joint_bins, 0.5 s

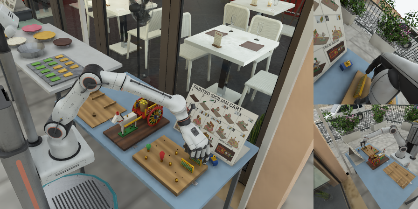R joints 39 29 85 -50 51 52, 569 -500 58, 0 0 -100, 15 -99 0, 61, tips 21 10 177, 21 123 178, 9 62 106, -14 57 94, -30 55 84. Torso joints 386. Base. Camera -170 -1114 1048, 50 64 -59, 80 -59 3

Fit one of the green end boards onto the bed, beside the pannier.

128 129 128 128 127 129 90 128 136 127 128 120 126 128 128 128 128 128 128 128 128 128 128 128 128 128
